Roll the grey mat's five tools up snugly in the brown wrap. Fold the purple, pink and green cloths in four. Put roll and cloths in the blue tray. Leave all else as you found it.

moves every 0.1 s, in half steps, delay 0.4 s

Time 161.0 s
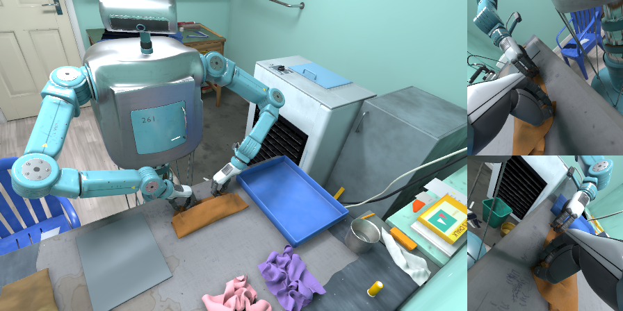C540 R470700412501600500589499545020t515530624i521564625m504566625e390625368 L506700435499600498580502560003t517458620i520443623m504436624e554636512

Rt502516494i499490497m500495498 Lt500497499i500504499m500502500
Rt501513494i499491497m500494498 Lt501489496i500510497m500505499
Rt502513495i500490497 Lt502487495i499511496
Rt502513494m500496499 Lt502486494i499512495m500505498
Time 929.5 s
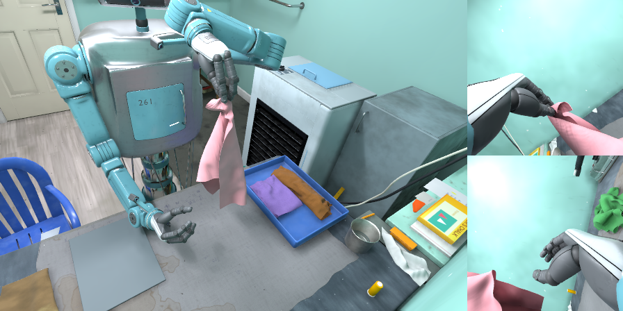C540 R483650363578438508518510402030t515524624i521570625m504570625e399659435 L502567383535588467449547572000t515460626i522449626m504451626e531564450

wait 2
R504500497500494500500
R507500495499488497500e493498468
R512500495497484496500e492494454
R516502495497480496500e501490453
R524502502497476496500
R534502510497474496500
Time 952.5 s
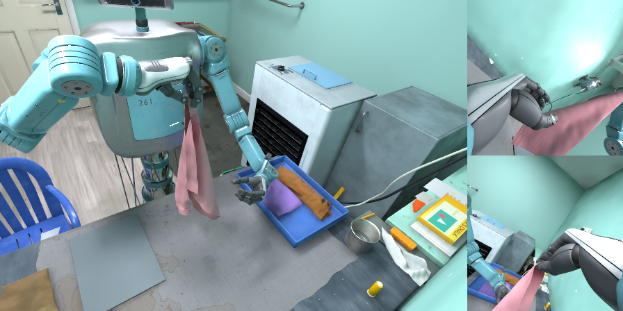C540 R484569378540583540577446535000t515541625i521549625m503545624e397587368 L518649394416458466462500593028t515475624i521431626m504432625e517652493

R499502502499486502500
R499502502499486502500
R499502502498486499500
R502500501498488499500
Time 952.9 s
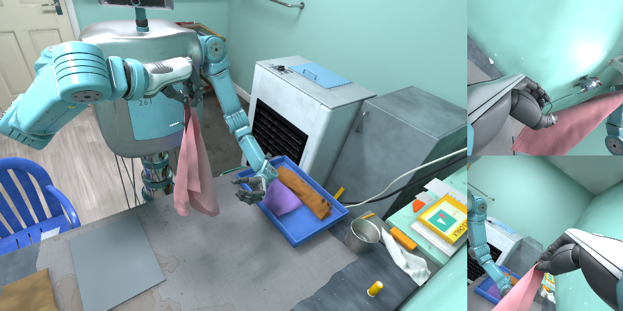C540 R484569378534583544571446546000t515541625i521549625m503545624e402585369 L518649394416458466462500593028t515475624i521431626m504432625e517652493

R500500500500488500500
R499500502499488502500
R499500502499490502500
R502500501500492500500
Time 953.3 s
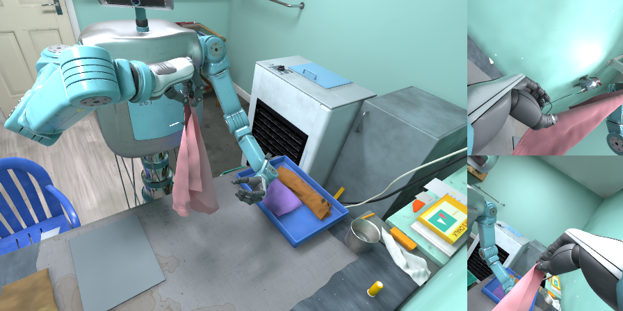C540 R483569379530583547566447553000t515541625i521549625m503545624e406583371 L518649394416458466462500593028t515475624i521431626m504432625e517652493

R500500500500494500500
R500502500498494499500
R500500500498494499500
R500500500500496500500
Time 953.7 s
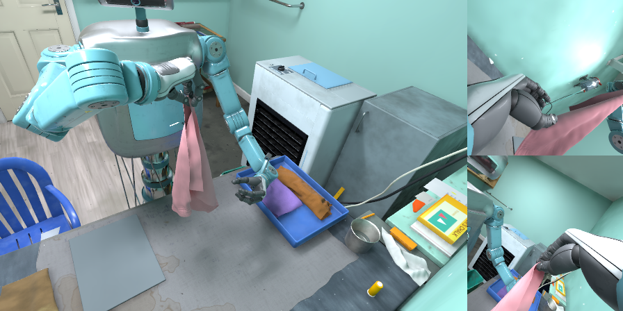C540 R483569379525584549561447559000t515541625i521549625m503545624e410581372 L518649394416458466462500593028t515475624i521431626m504432625e517652493

hold
hold
R500500500
hold
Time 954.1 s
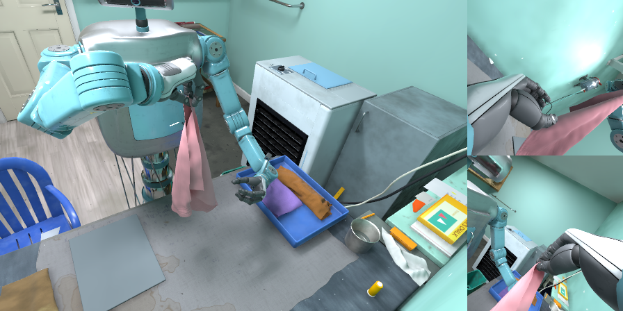C540 R483569379523584550558447562000t515541625i521549625m503545624e412579373 L518649394416458466462500593028t515475624i521431626m504432625e517652493

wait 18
R501500503500498500500 L500500500500502500500
R499500506498496499500
R499498506498494499500 L499500502500502500500
R498498508498494499500 L497500501500504500500
R498498508498494499500
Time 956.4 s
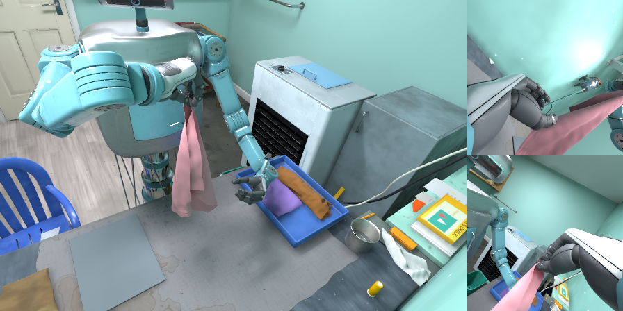C540 R483569379523584550558447562000t515541625i521549625m503545624e413579373 L518649394416458466463500593028t515475624i521431626m504432625e517652493

R498500508498492499500 L498500499500504500500
R497500510500492500500
R497498510497492501500 L497500501500504500500
R497498510497490501500 L497502501500504500500
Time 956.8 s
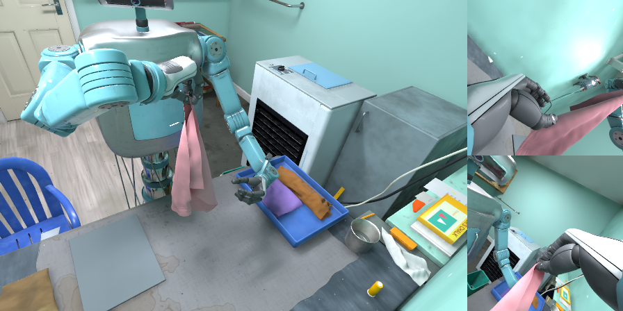C540 R483569381522584550555447565000t515541625i521549625m503545624e413579373 L518650394415458468465500594028t515475624i521431626m504432625e518652493

R498498512498490499500 L497502501500506500500
R497500514498488499500 L496500500500506500500
R497498514498488499500 L496500500500506500500
R497496514497488501500e503486506 L496500500500506500500
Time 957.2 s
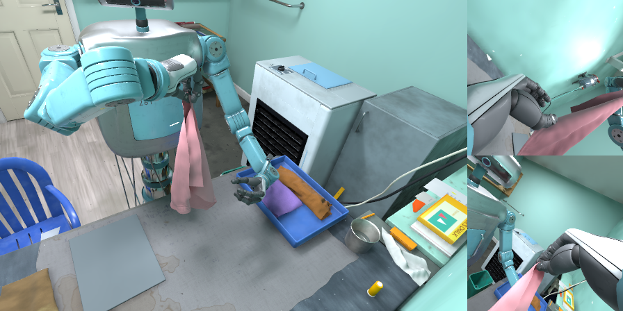C540 R482569383519585550551448569000t515541625i521549625m503545624e415578374 L517650394414458470467500594028t515475624i521431626m504432625e518651492

R497498514496488500500e503484504 L498500499500506500500
R497498514497488498500e503488504 L497502501500506500500
R496498516498486499500e509488505 L496502500500506500500
R496496516497486498500 L496500500500506500500
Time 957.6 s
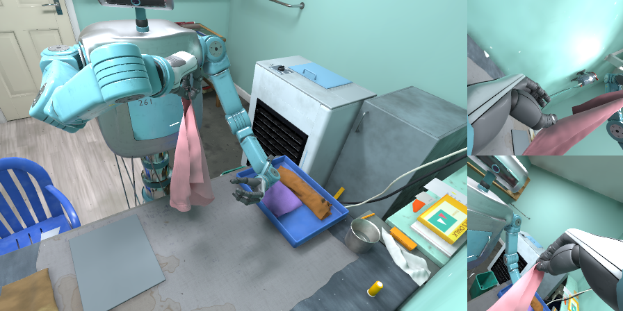C540 R481568385515585550545449573000t515541625i521549625m503545624e417577375 L516650394413458474471500596028t515475624i521431626m504432625e519651490

R496498516496486500500 L496500500500506500500
R496498516497486501500 L496502500500506500500
R496498516498486499500 L496502500500506500500
R496498516497488498500 L497502501500506500500
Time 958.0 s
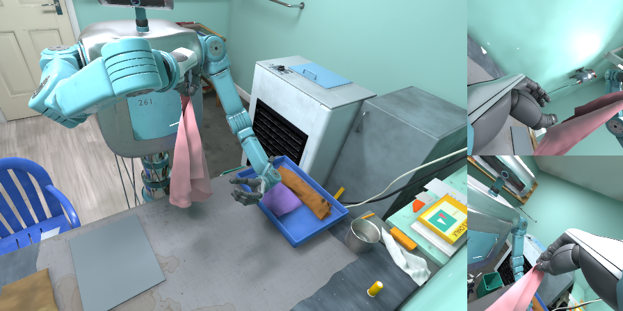C540 R480568389511586549538451578000t514541625i521549625m503545624e418574376 L515650394412458478475500597028t515475624i521431626m504432625e520650488

R496498516497488498500 L497500501500506500500
R497498514498488499500 L497500501500506500500
R498498512497488501500 L496500500500506500500
R498498512497490501500 L497500498500506500500
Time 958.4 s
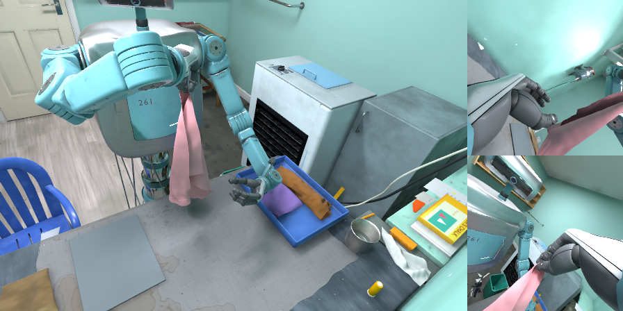C540 R479568392507587548529452583000t514541625i521549625m503545624e420573378 L515650394411458482480500598028t515475624i521431626m504432625e520649486

R496498511498490499500
R497498510498492499500e496492503 L498502499500504500500
R497498510498492499500e496484500 L497502501500504500500
R497498510498492499500e495486502 L497500501500504500500
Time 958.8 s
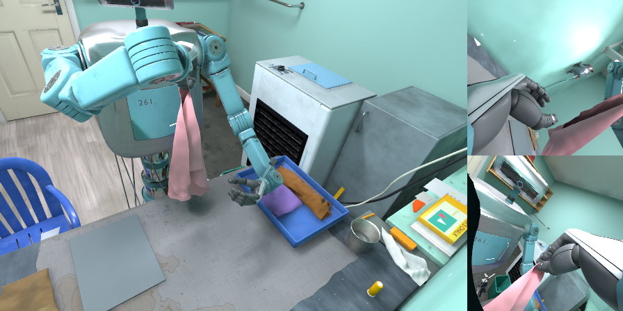C540 R479567395503588547522454586000t514541625i521549625m503545624e423572379 L514650395410458486484500599028t515475624i521431626m504432625e521648484

R498498508498494499500e500490500 L497500501
R499500506498494499500e498488503 L497500501500502500500
R499500506500494500500 L498502499500504500500
R499498506500496500500
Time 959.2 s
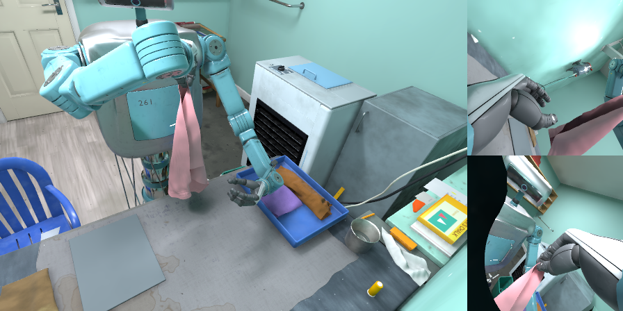C540 R478567397501589546516455588000t514541625i521549625m503545624e423570380 L513651395410458488487500599028t515475624i521431626m504432625e521647483

R499500506497496501500 L500500500
hold
R499500502500498500500
hold
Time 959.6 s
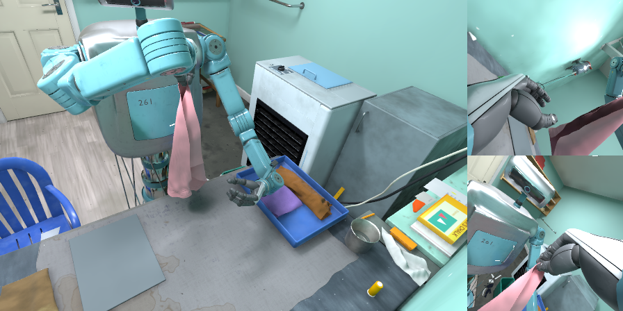C540 R477567398499589545513456589000t514541625i521549625m503545624e423568380 L513651395410458490489500599028t515475624i521431626m504432625e521646481

hold
hold
hold
hold
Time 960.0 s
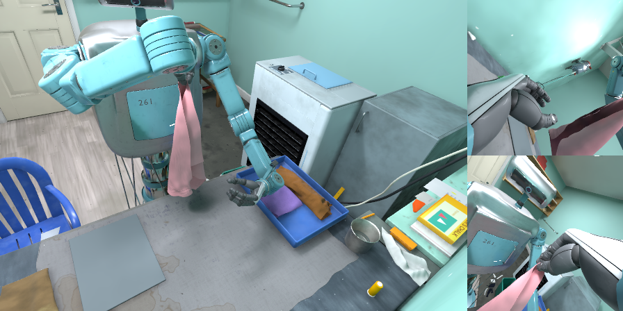C540 R477567399498590544511456589000t514541625i521549625m503545624e423568380 L513651395410458490489500599028t515475624i521431626m504432625e521646481

hold
hold
hold
hold
hold
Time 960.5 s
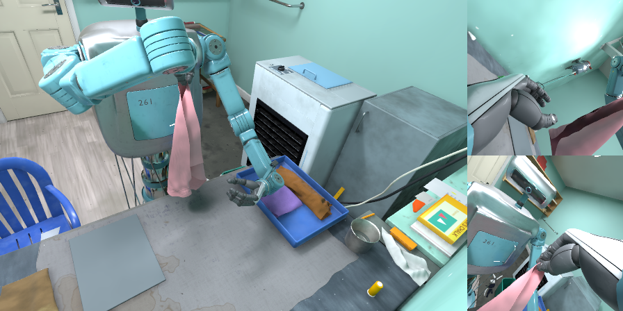C540 R477567399498590544511456589000t514541625i521549625m503545624e423568380 L513651395410458490489500599028t515475624i521431626m504432625e521646481

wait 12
R502498501500502500500e494492499 Lt500497500i500504500m500504500
R503496504 L499498502499498502500t500495500i500506500m500505500
R504494505500502500500 L497498501498496503500t500495500m500505500
R503494506500502500500 L497498501497496505500t500498500i500501500m500501500
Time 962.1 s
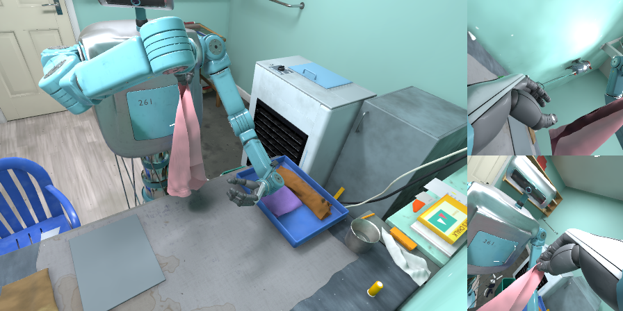C540 R477567399498590544511456589000t514541625i521549625m503545624e423568380 L513651395410458490489500599028t515475624i521431626m504432625e521646481

R506494506 L499496502495496504500t500495499i500505499m500502499
R506494506500504500500 L498496503495496504500t500499500i500501500m500501500
R505492507 L496498503497496505500t500497499i500503499m500502499
R505492507500504500500 L496498503497494505500t501491498i500506498m500504499
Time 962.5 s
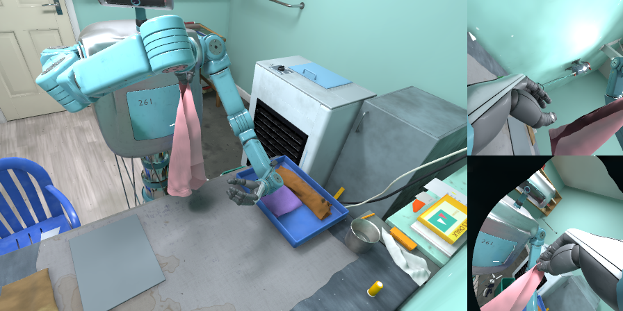C540 R478566399499590544512456589000t514541625i521549625m503545624e423567380 L513650395410457489488501599019t515471624i521437626m504437625e521647482

R507492508501504498500 L499496502494494506500t500500501i500499500m500499500
R507492508501504498500 L499496502494494506500m500498501e480510503
R507492508500504500500 L496496503496494507500t499505501
R508490509500506500500 L496496503496492507500
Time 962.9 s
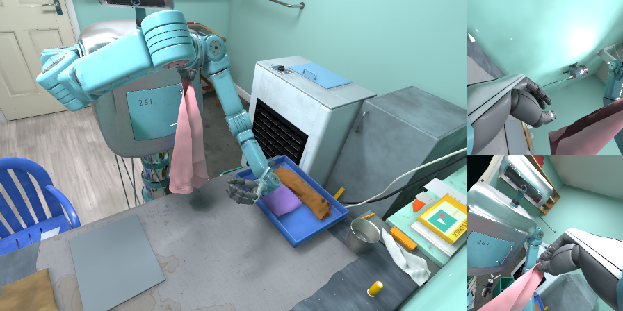C540 R479565401499590544514456589000t514541625i521549625m503545624e423566381 L512650395412454488485503599015t515469624i521439625m504438625e519648483

R510490510500506500500 L498494503493492508500
R508490509500506500500 L498494503493492508500
R509490512500506500500 L496496503493492508500
R509488512500506500500 L495496504493492508500
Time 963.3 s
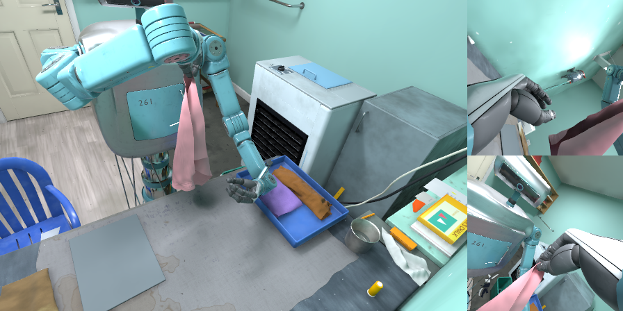C540 R480563402501590544517456588000t514541625i521549625m503545624e423565381 L512649396415449486480505598014t515468624i521439625m504438625e515651484

R509488512500506500500 L496494503492492509500
R510488510500506500500 L496494503492492509500
R510488510500506500500 L496494503493490508500
R509488512500506500500 L495494504493490508500
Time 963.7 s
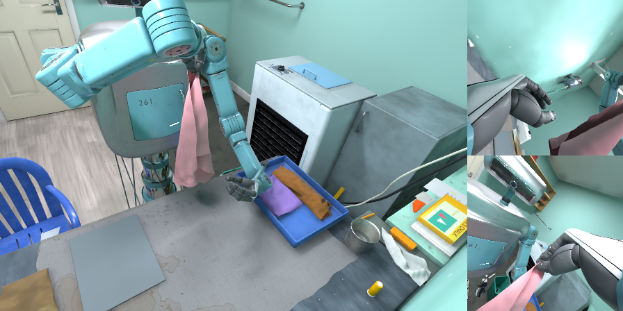C540 R482561405503590544521456587000t514541625i521549625m503545624e423564381 L511648396419444483474509596016t515469624i521438625m504438625e512653485

R511488513500506500500 L495494504493492508500
R509488512500506500500 L496494503492492509500
R510488510500508500500 L496494503492492509500
R509488512500506500500 L496496503495492509500
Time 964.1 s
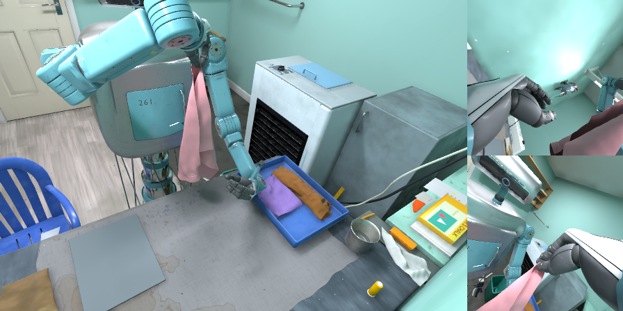C540 R484558407505590544525456586000t514541625i521549625m503545624e423563382 L511646397424438481467512594016t515469624i521438625m504438625e507654486

R509488512501506498500 L496494503493492508500
R509488512500506500500 L496494503493490508500
R508490509500506500500 L496496503493492508500
R510490510500506500500 L495496502493492508500
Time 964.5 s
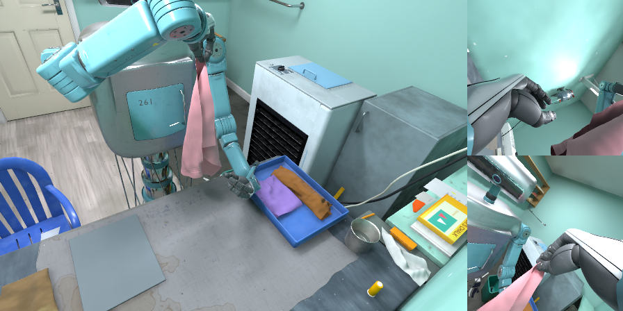C540 R486556409506590544528456585000t514541625i521549625m503545624e423562382 L510645397429433480461514591016t515469624i521438625m504438625e503656486

R508490509500506500500 L496494503495492509500
R508490509500506500500 L496494503495494509500
R507492508 L498496503494494506500
R507492508500504500500 L496496503495494504500e496500500
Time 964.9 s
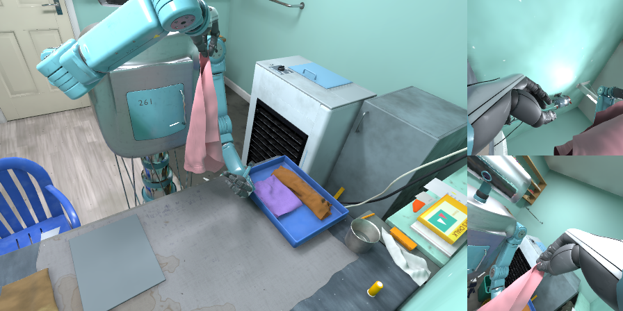C540 R489553412509590543532456584000t514541625i521549625m503545624e423560383 L510643398434428479454516587016t515469624i521438625m504438625e499657486

R507492508500506500500 L497496501495494504500
R505492507 L497496501497494505500e499500502
R504494505500504500500 L497496501497496505500
R506494506 L499498502495496504500e499502502
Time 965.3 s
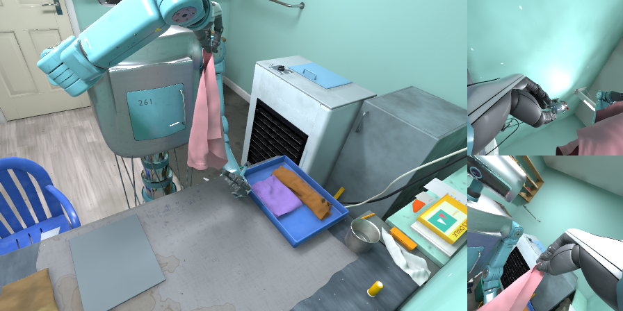C540 R490552414510590543535456583000t514541625i521549625m503545624e424559384 L509642398440423479449517584016t515469624i521438625m504438625e495657486

R506496506500502500500 L499498502495496504500
R504496505500502500500 L499498502498496503500e501502503
R503494504 L497496501498498503500e503500504
R503496504500502500500 L497498501498498503500e503500502
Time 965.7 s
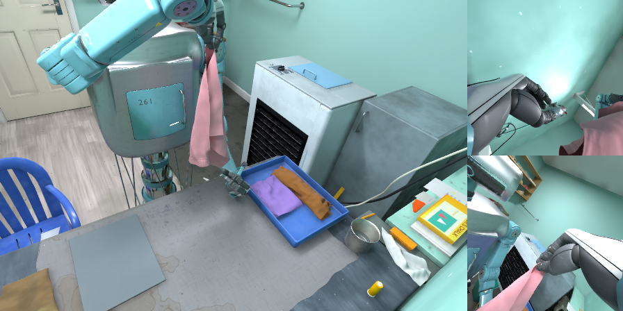C540 R492550416512590543538456582000t514541625i521549625m503545624e424558384 L509641399443421478445517582016t515469624i521438625m504438625e494657487

hold
hold
hold
hold
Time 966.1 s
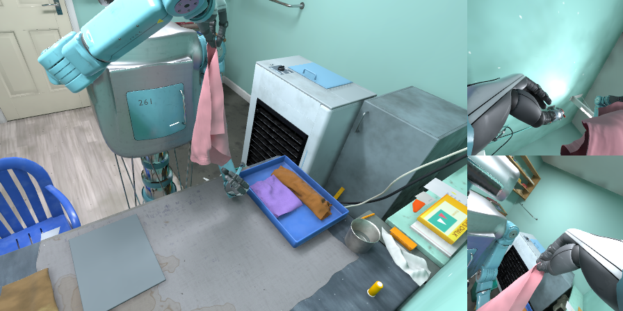C540 R493549417512590542539456581000t514541625i521549625m503545624e424557385 L509640399446419479442517580016t515469624i521438625m504438625e494657487

hold
hold
hold
hold
hold
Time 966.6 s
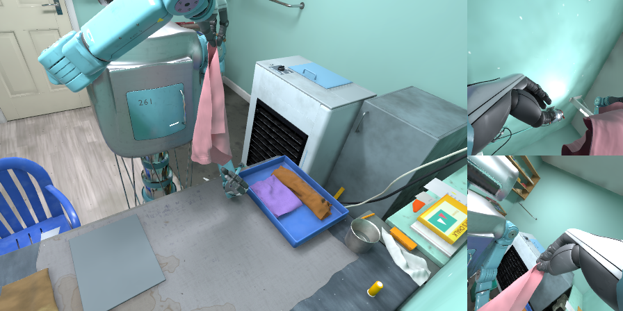C540 R493549417512590542540456581000t514541625i521549625m503545624e424557385 L508640399447418479442517580016t515469624i521438625m504438625e494657487

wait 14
L489504503
L481510505
L475512507
L475510509e492504509
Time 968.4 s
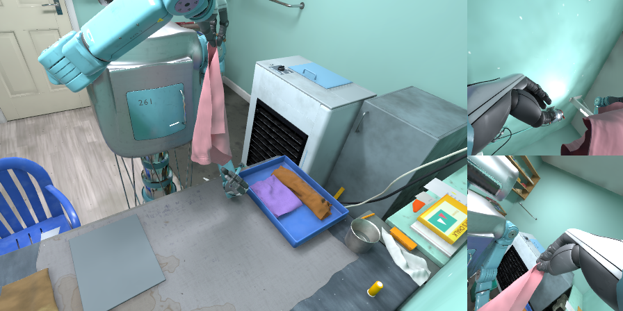C540 R493549417512590542540456581000t514541625i521549625m503545624e424557385 L508640399447418479442517580016t515469624i521438625m504438625e494657487

L476506510
L477506512
L477504512
L479502513
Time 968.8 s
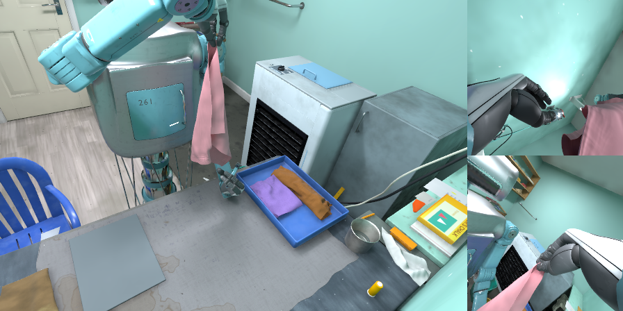C540 R493549417512590542540456581000t514541625i521549625m503545624e424557385 L504642400447418479442517579016t515469624i521438625m504438625e492658488

L481500513
L483500514
L485500514
L486498513e497504517
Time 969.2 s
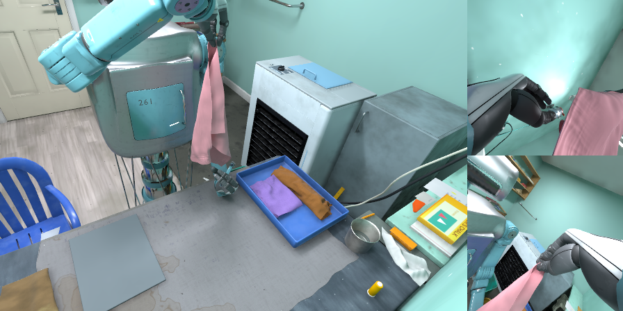C540 R493549417512590542540456581000t514541625i521549625m503545624e424557385 L500643403447418479442517579016t515469624i521438625m504438625e490659491

L487496511
L489492508
L492488502
L496488500
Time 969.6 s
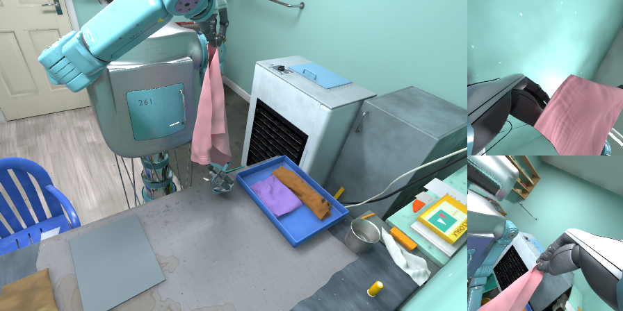C540 R493549417512590542540456581000t514541625i521549625m503545624e424557385 L496643406447418479442517580016t515469624i521438625m504438625e487659495

L499486497
L501486498
L501488498
L501488498
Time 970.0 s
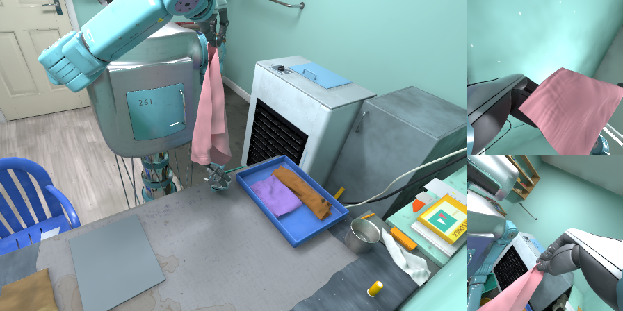C540 R493549417512590542540456581000t514541625i521549625m503545624e424557385 L494642407447418479442517579016t515469624i521438625m504438625e486660498

L499488497
L499488497
L499490497
L499490497
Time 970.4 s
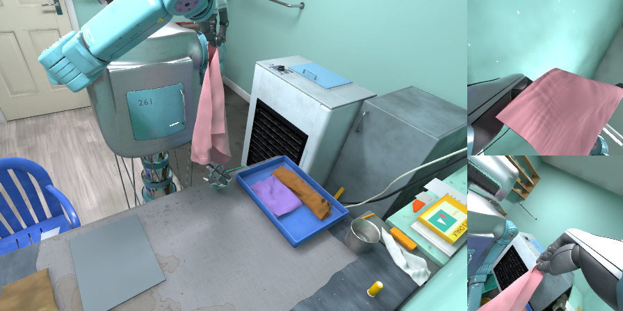C540 R493549417512590542540456581000t514541625i521549625m503545624e424557385 L494639406447418479442517580016t515469624i521438625m504438625e485660498

hold
L500498500
hold
hold
